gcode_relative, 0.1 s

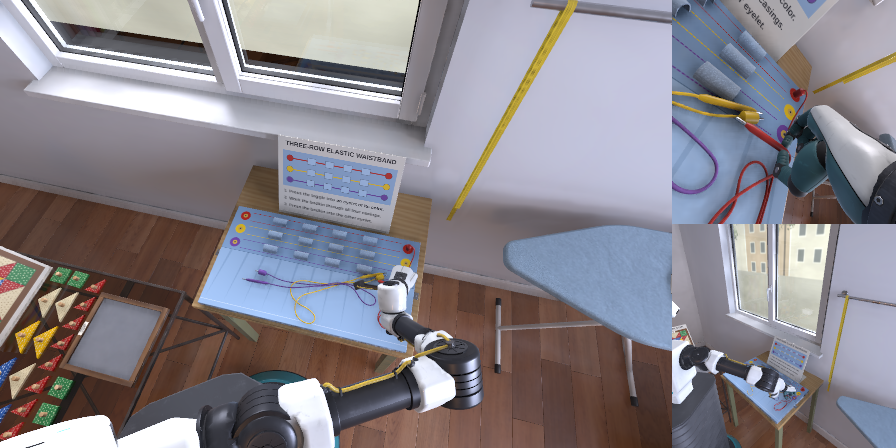R 265 -612 21, -13 -16 -98, 77 -63 0, 0, tips 18 36 106, 19 55 108, 6 45 62, -10 43 56, -22 42 51. Base. Camera -10 -294 1118, 45 -17 -88, -36 -93 -1

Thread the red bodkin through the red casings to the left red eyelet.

G91 G1 X7.7 Y-8.1 Z6.9 A0.2 B-0.5 C-2.5 S0.0
